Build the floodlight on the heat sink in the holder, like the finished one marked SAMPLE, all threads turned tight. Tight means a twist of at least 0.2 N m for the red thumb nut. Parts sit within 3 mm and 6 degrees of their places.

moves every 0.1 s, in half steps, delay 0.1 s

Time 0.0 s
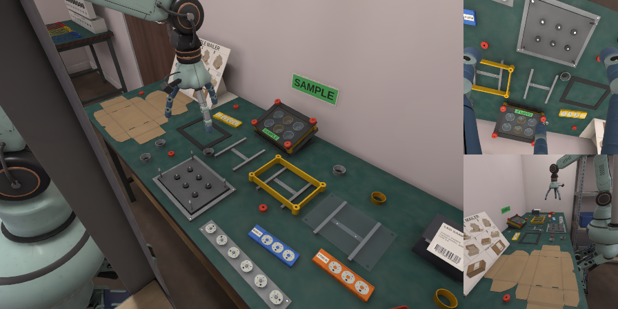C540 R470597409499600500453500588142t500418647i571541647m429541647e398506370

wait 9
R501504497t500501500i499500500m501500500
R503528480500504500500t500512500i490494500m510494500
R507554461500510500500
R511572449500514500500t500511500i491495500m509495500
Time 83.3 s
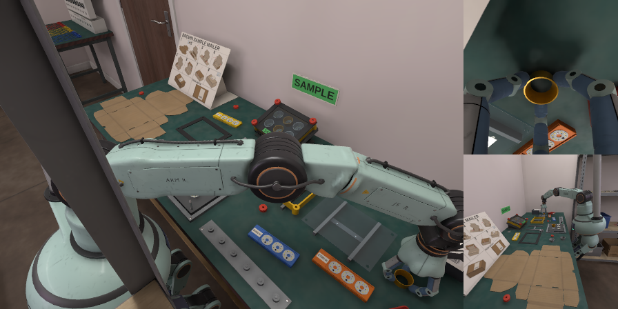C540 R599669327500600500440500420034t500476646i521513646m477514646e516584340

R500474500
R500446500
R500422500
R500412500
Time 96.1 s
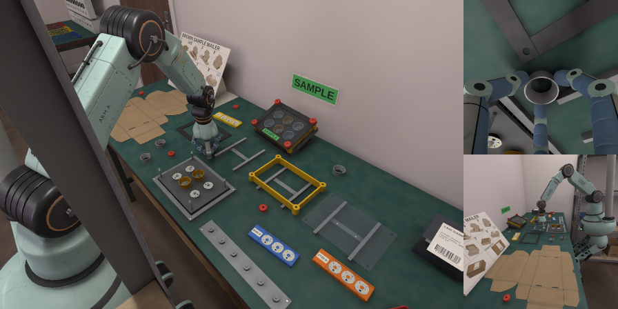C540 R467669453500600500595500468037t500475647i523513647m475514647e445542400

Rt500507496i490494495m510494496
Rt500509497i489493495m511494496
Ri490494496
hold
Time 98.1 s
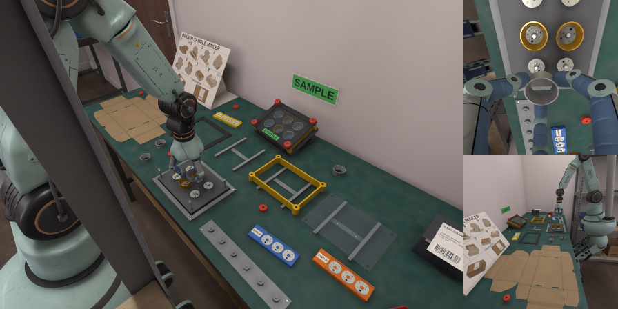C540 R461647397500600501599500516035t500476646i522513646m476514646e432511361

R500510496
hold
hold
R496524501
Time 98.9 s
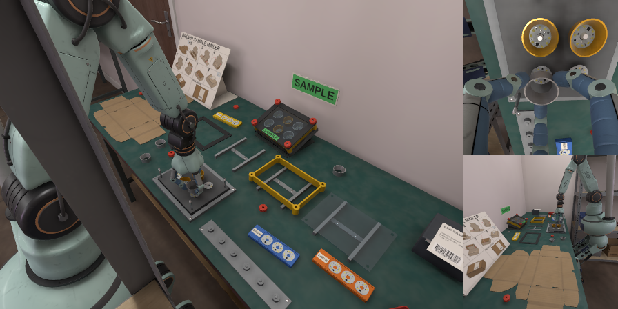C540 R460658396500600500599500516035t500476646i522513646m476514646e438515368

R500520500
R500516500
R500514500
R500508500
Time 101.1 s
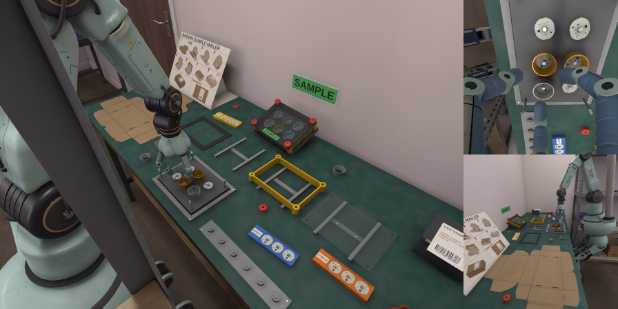C540 R449647407501600500598499521049t500467646i528516646m471516646e430511364

R422516572501492502500
R420518573501492502500
R422518570501492502500
R423518569501492502500
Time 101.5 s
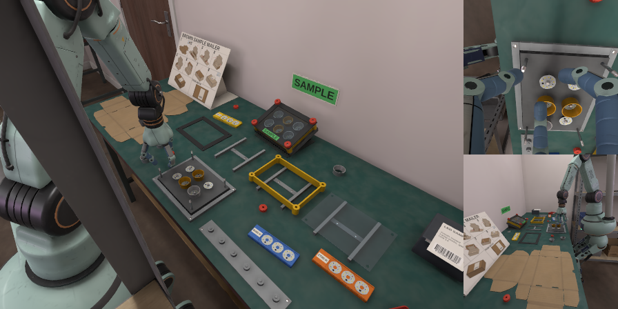C540 R432651422501600499596499526049t500467646i528516646m471516646e426514375

R422518572503490501500
R422516572503490501500
R422516570501492502500
R426518566501492502500
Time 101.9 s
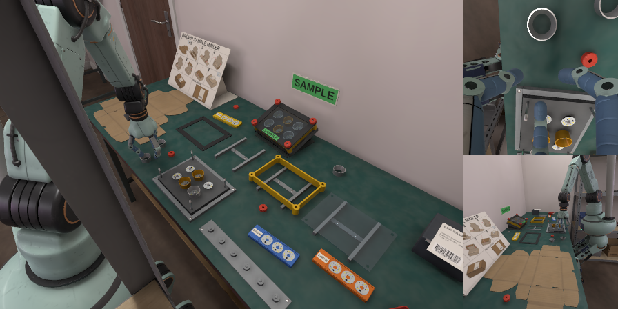C540 R416654438501600499594499533049t500467646i528516646m471516646e420520386

R442526551
R462530536501496502500
R483520517
hold
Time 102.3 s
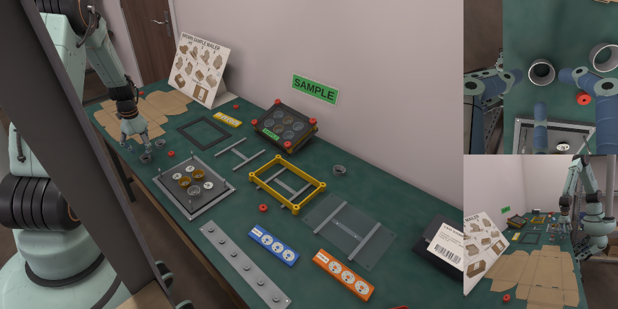C540 R405659448501600499593500537049t500467646i528516646m471516646e415527396

R499500498503500501500
hold
hold
R506520498
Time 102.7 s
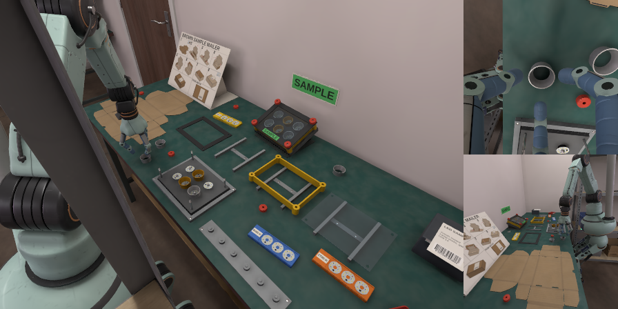C540 R404659448500600500593500537049t500467646i528516646m471516646e414527397

R507536495
R505540496
R503534497
R502526499
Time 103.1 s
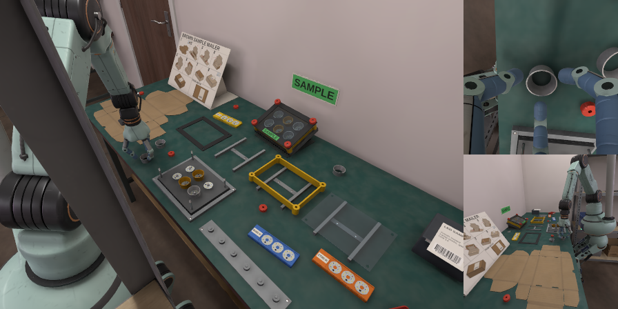C540 R406666447500600500593500537049t500467646i528516646m471516646e415530400

R500518500
hold
R500502500
hold
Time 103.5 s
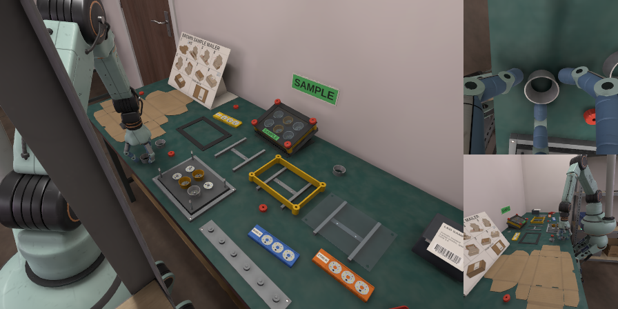C540 R406670447500600500593500537049t500467646i528516646m471516646e415533403

Rt500504500i496498500m503498500
hold
Rt500504500m503498500
Rt500504500i496498500m503498500
Rt500504500i496498500m503499500
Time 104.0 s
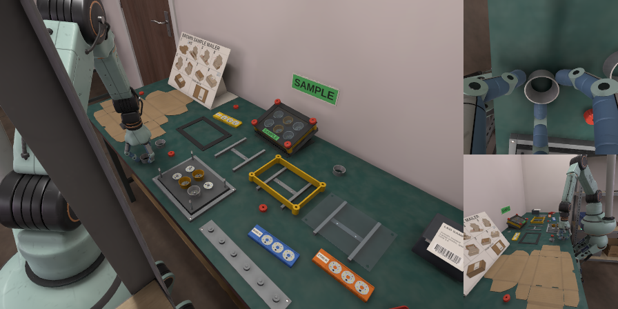C540 R406670447500600500593500537042t500471646i525514646m474514646e415533403

Rt500504500i496498500m503499500
Rt500504500i496498500m503499500
Rt500501500i499499500m501500500
Rt500504498i495496497m505497498
Rt500507497i490494495m509495496
Rt500508497i489493495m511494496
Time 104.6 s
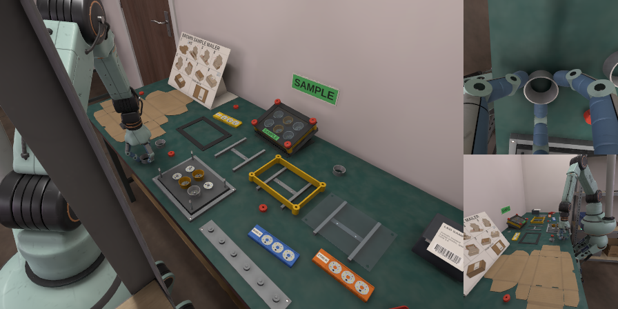C540 R406669447500600500593500537036t500475647i522513647m476514646e415533403

Ri490494496m510494496
hold
hold
R507474495
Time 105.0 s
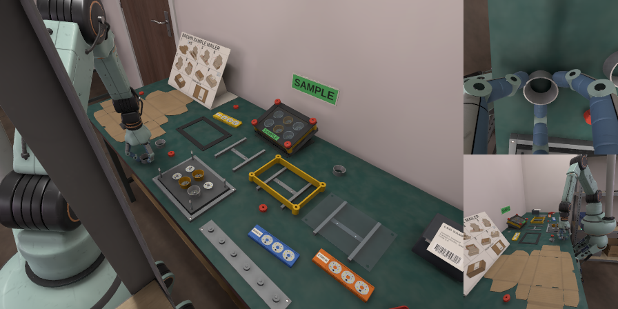C540 R406670447500600500593500537034t500475646i521512646m477513646e415533403

R517450487500498500500
R534450472500486500500
R552462455500474500500
R565468446500468500500
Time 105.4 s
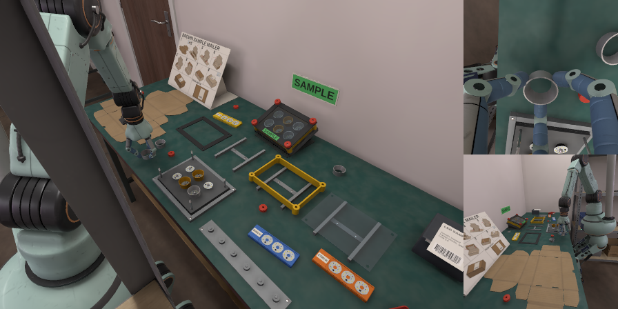C540 R411661443500600501590500543034t500475646i521512646m477513646e417527396

R574468440497466499500
R577466437497466499500
R579464436499466498500
R579466436499466498500
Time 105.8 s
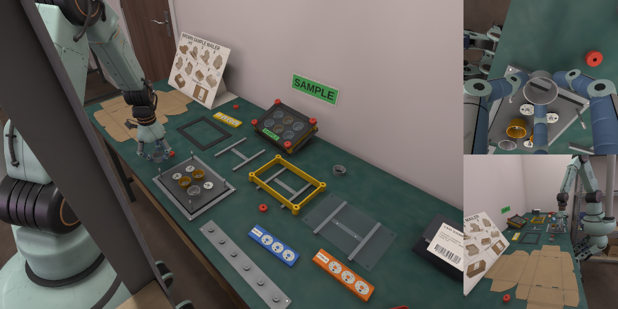C540 R427653429499600501576500565034t500475646i521512646m477513646e424519384

R574470440497468499500
R556488456497476499500
R534506472499486498500
R517508487499494498500
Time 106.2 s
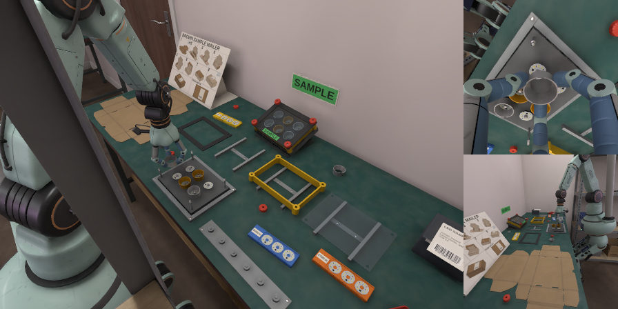C540 R441649418499600501561500579034t500475646i521512646m477513646e428514372

hold
hold
hold
R500524500
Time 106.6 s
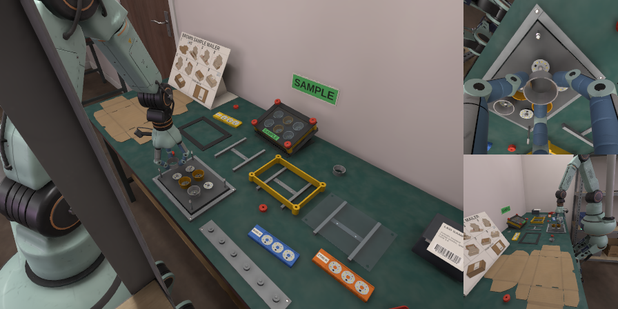C540 R442650417500600500560500580034t500475646i521512646m477513646e429514372

R502546499
R502550499
R500542500
R499530498
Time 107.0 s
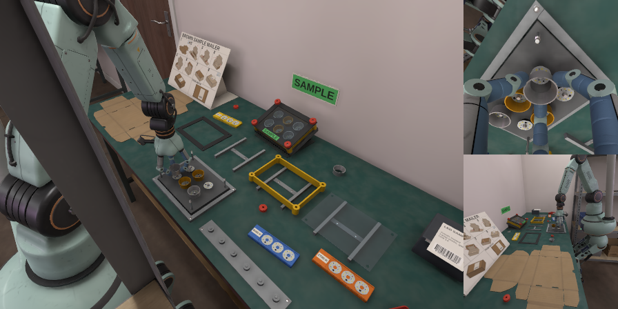C540 R442659417500600500560500580034t500475646i521512646m477513646e432518378

R500520500
R500516500
R500514500
hold
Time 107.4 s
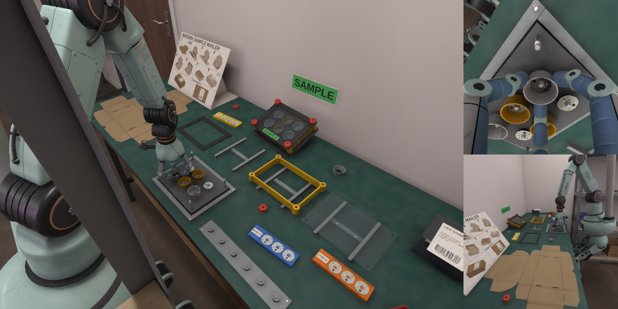C540 R442663417500600500560500580034t500475646i521512646m477513646e433521382

R500502500t500506498i493496498m507496498
Rt500502499i498499499m502499499
Rt500499500i501500500m499501500
Rt500496500i503501500m497502500
Rt500495500i504502500m496502500
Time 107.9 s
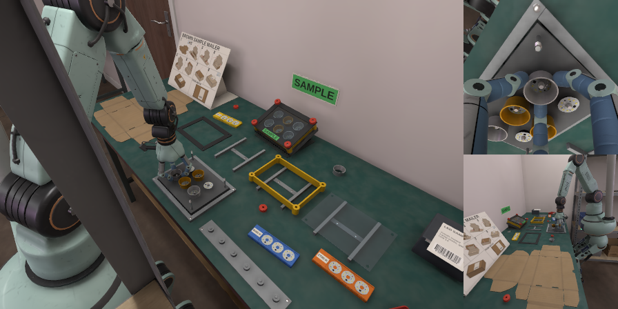C540 R442664417500600500560500580036t500475646i522513646m477513646e434521383

hold
Rt500496500i503502500
Ri502502500
Ri502501500m499501500
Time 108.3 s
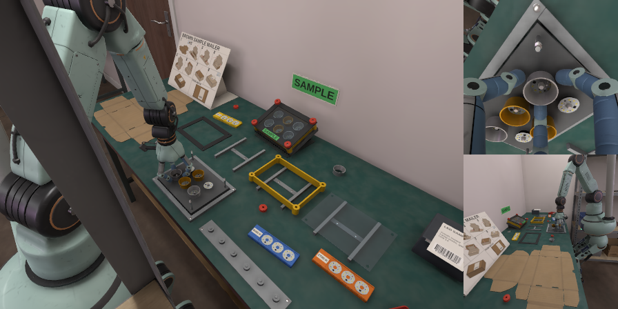C540 R442664417500600500560500580045t500469646i526515646m473515646e434522383

Rm499501501
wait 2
R500476500
R498454505
R485450527
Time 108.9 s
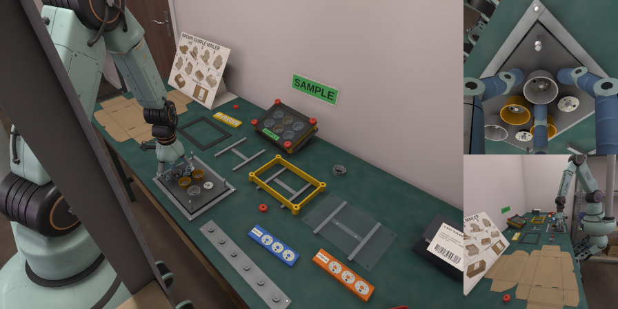C540 R442662417500600500560500580048t500468646i528516646m472516647e433520382

R472456555
R461478579498502501500
R453498592498504501500
R450508595500504500500
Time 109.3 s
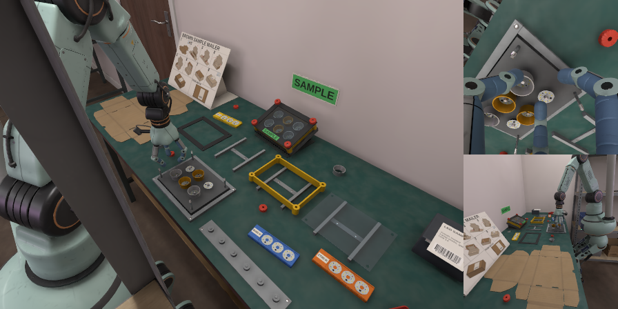C540 R437653428500600500560500580048t500468646i528516646m472516647e428518381

R450508595503504501500
R450508595503504501500
R450508595
R450508595501504502500
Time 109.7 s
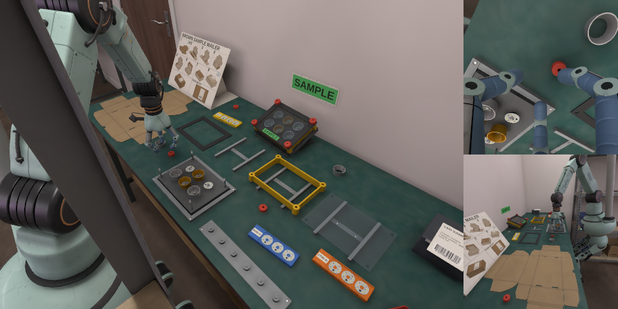C540 R426655449500600500563500578048t500468646i528516646m472516647e424526393

R453510590
R463518572502502499500
R475524548502502499500
R488516524
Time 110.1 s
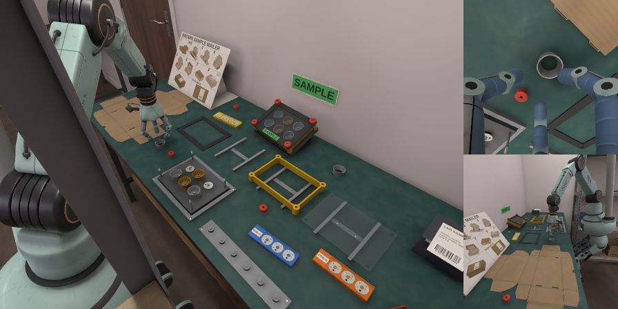C540 R416657468500600499564500576048t500468646i528516646m472516647e419536404

hold
hold
hold
R505520496
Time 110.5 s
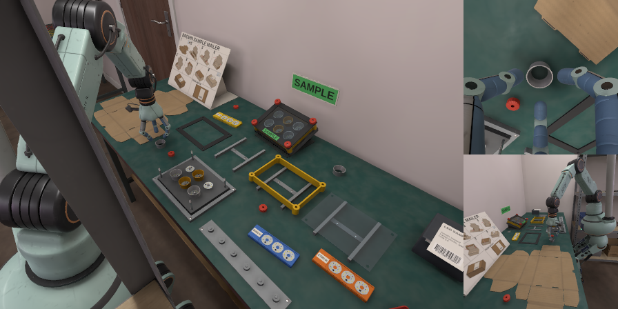C540 R415659471500600500565500576048t500468646i528516646m472516647e418538407

R506538493
R504540494
R503532497
R502526499
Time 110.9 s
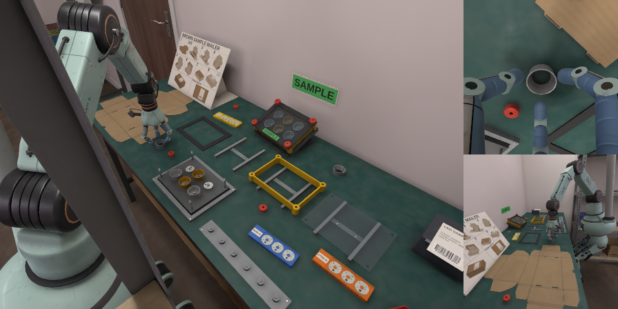C540 R416665470500600500565500576048t500468646i528516646m472516647e418541409

R500518500
R500508500
hold
Rt500504501i496498501m505497500
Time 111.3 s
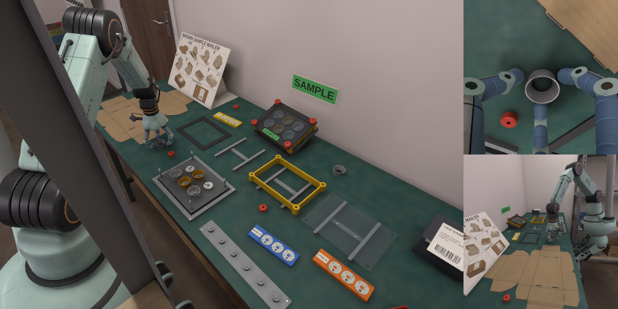C540 R416669470500600500565500576048t500468646i528516646m472516647e419543411

hold
Rt500504500
Rt500506500i495497500m505497500
Rt500506500i495497500m505497500
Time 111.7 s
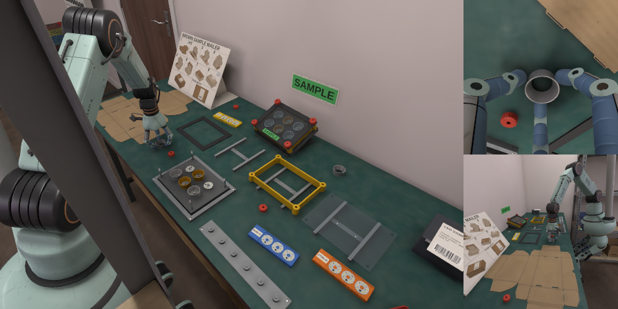C540 R416669469500600500565500576040t500472647i524514647m476514647e419543411

Rt500505500i495497500
Rt500502499i495498498m504498498
R500502500t500506497i491495496m508496496
Rt500509496i487493494m512493494
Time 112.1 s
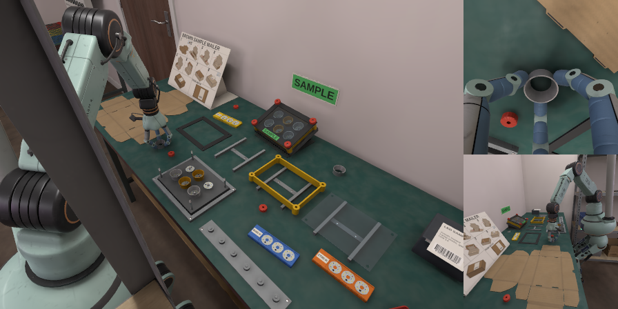C540 R416669469500600500565500576036t500474648i523513648m478513648e419543410

Rt500509496i488493494
hold
hold
R504476494
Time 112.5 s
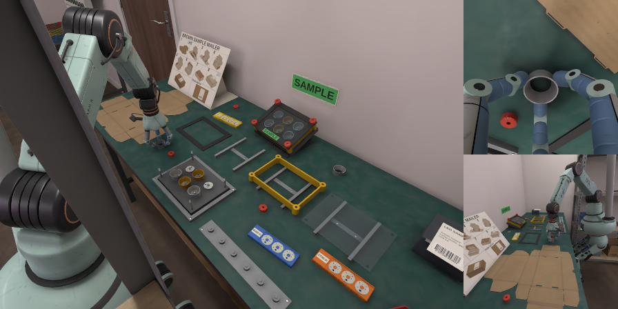C540 R416670469500600500565500576034t500475646i522512647m478512646e419543411

R512452487500498500500
R529452468500488500500
R544466447500476500500
R557472436500470500500
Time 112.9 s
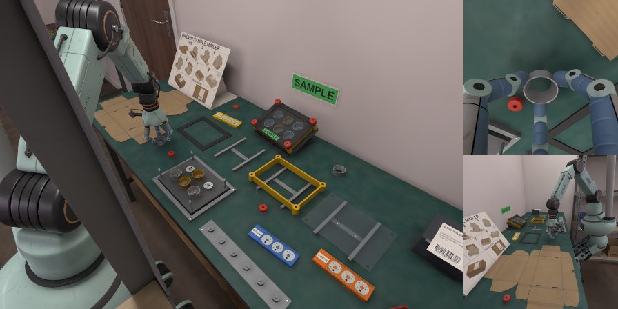C540 R419662466500600500562500579034t500475646i522512646m478512646e420537405

R563472429500470500500
R562474426497470499500
R562474426497468499500
R564472427497468499500
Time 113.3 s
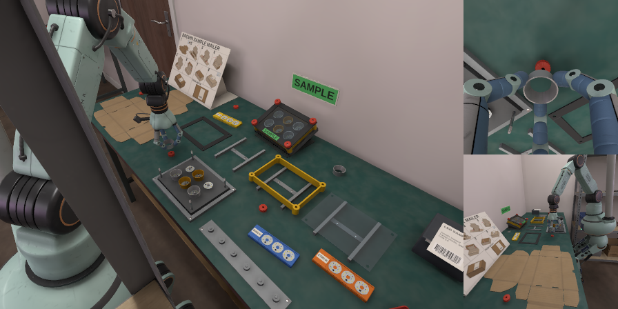C540 R434655448500600501539499592034t500475646i522512646m478512646e428525391

R564472427497470499500
R564472425497470499500
R561476428499472498500i490493496m512495495
R546492446499478498500
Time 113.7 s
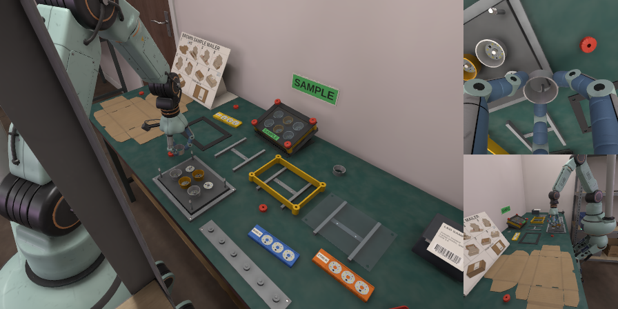C540 R446650434500600500520500598034t500475646i522512646m478512646e431520382

R529508468498486501500
R515510488498494501500
hold
R500500500499500498500
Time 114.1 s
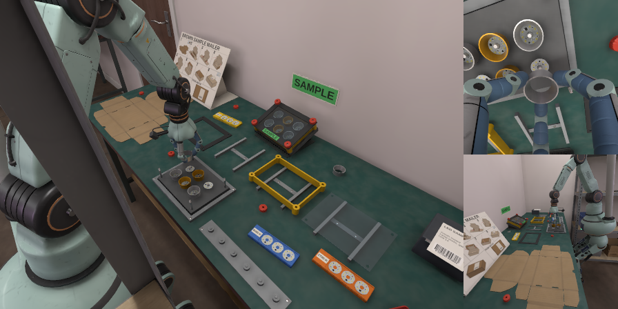C540 R453650426499600500508500600034t500475646i522512647m479513646e434518377

Ri488494495m510494496
R500500500
R500504500
R502524499
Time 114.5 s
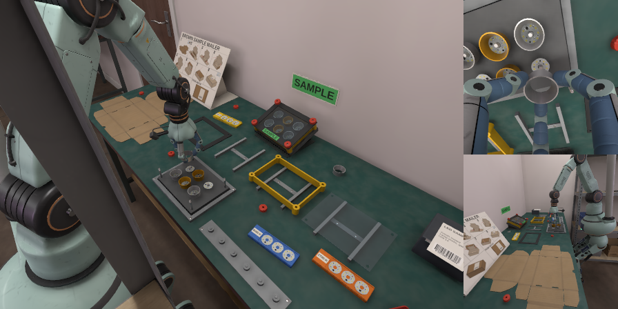C540 R453650426500600500508500600034t500475646i522512647m479512646e434518378

R502542499
R502546499
R500542500
R500530500
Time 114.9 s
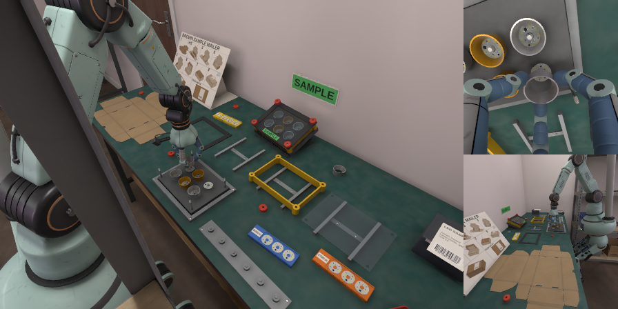C540 R453657426500600500508500600034t500475646i522513647m478512646e436522382

R500520500
R500514500
R500514500
R500508500
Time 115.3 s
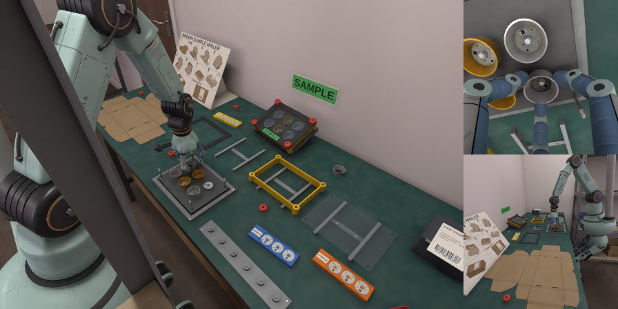C540 R453663426500600500508500600034t500475646i522513647m478512646e438525386

Rt500506498i492495497m508495497
Rt500502499i497498499m503498499
Rt500499500i501501500m499501500
Rt500497500i503502500m497502500
Rt500495500i504503500m496503500
Rt500493500i506503500m495503500
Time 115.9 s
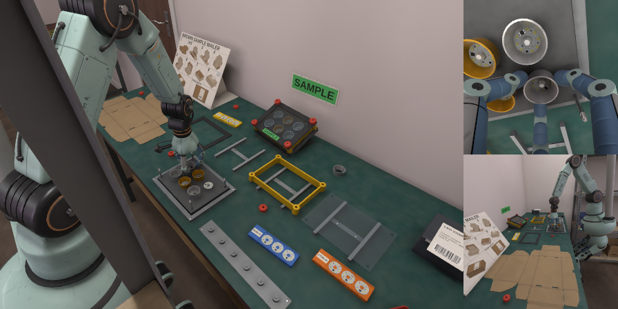C540 R453663426500600500508500600038t500473646i523514647m477513647e438525386

Rt500495500i504502500
Rt500498500
hold
hold
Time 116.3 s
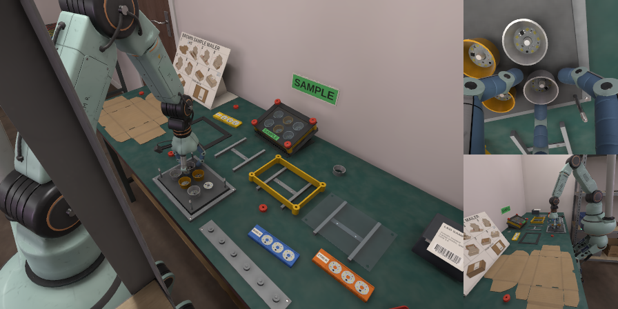C540 R453664426500600500508500600049t500467646i528516647m472516647e438525386

R500478500
R506458498
R532458494500506500500
R563470491499512498500
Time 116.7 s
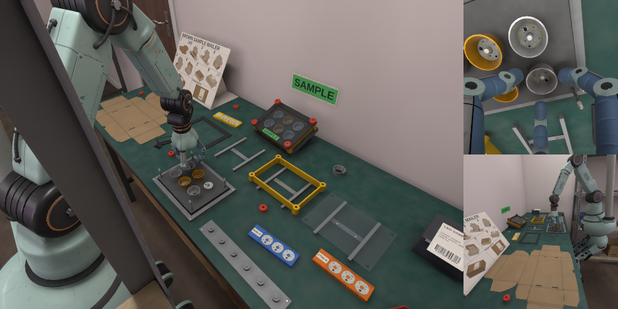C540 R454658426500600500508500600049t500468646i528516647m472516647e437523383

R588484489499516498500
R601492486499518498500
R603496483500518496500
R601498484500520496500
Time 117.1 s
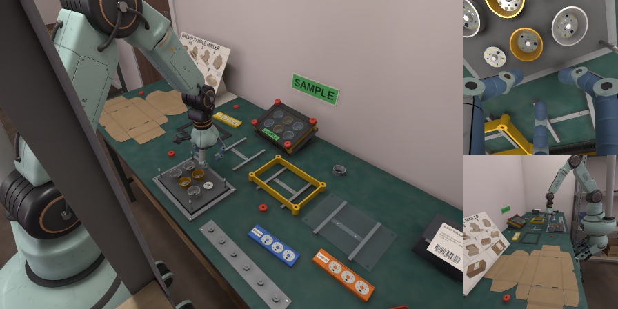C540 R474654423501600500521500598049t500468646i528516647m472516647e442523379

R605498484499520496500
R603498485499518496500
R605498484500518496500
R603498483500518496500
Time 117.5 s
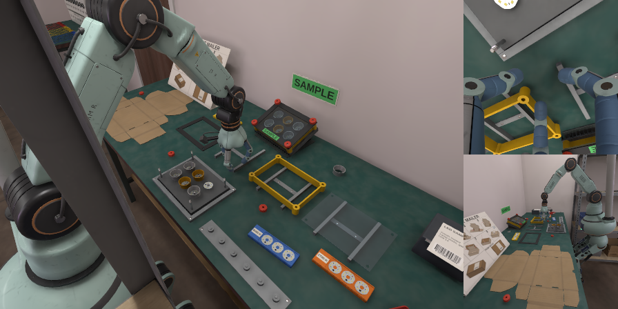C540 R497654420503600500535499594049t500468646i528516647m472516647e451527378

R603498485500520496500
R601498486500520496500
R603498485500520496500
R601498486500518496500
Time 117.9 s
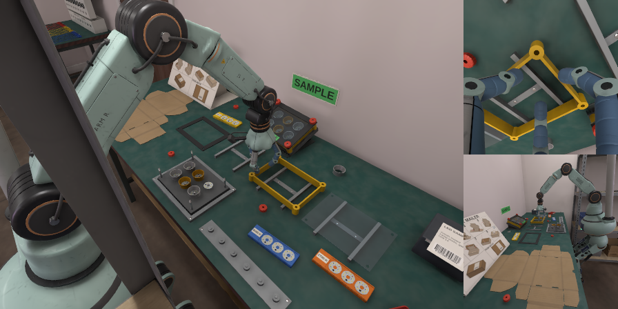C540 R519653416505600499548498588049t500468646i528516647m472516647e461534377

R603498485499518496500
R603498485499520496500
R603498485500520496500
R601498486500518496500
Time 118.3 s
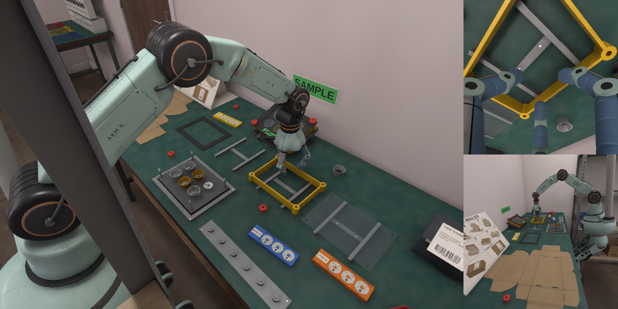C540 R545653412507600498562497579049t500468646i528516647m472516647e475548376

R603498485500518496500
R599498484500518496500
R583498488500516496500
R565500491500512496500
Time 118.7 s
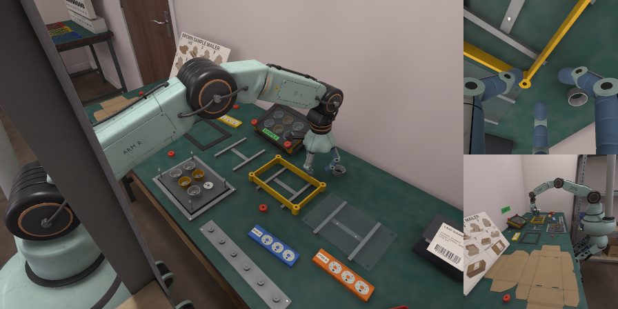C540 R564652409508600497571497570049t500468646i528516647m472516647e483562375

R537500495
hold
hold
hold
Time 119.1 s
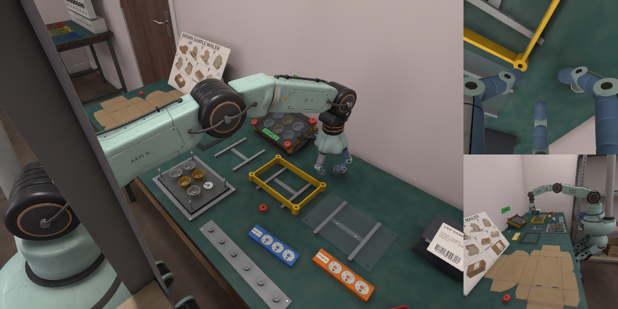C540 R571652409509600497573495568049t500468646i528516647m472516647e488573374

B502500500
B510500500
B524500500
B538500500
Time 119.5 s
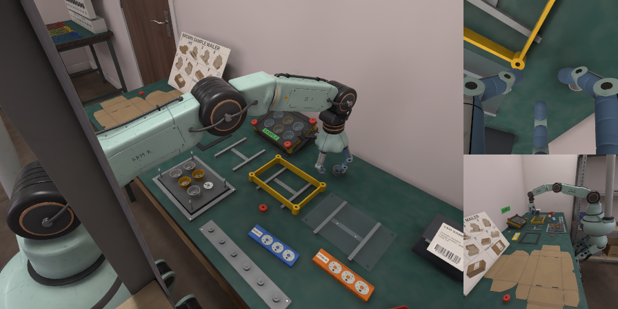C540 R572652410510599497573495568049t500468646i528516647m472516647e489573376

B546500500
B544500500
B532500500
B515500500
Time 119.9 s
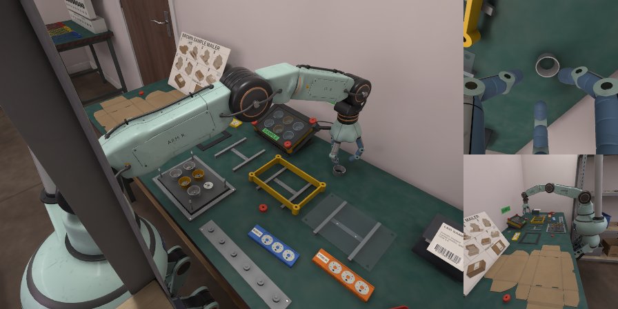C540 R587653423509600497573496568049t500468646i528516647m472516647e502573387

hold
hold
hold
hold
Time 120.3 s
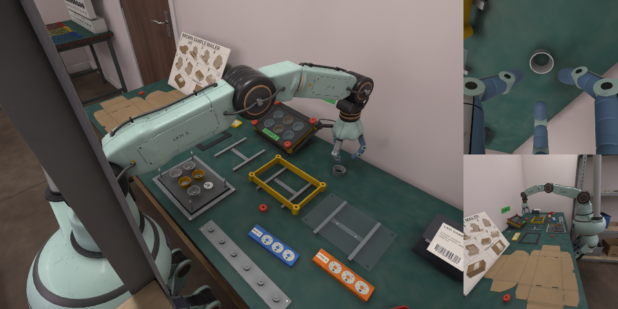C540 R588652424510599497573495568049t500468646i528516647m472516647e505573390

hold
hold
R500516500
R501532502
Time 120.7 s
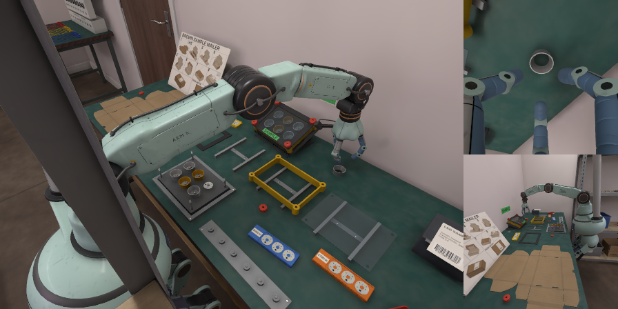C540 R588652424510599497573495568049t500468646i528516647m472516647e505573390

R501534502
R500526500
R499516498
R500506500
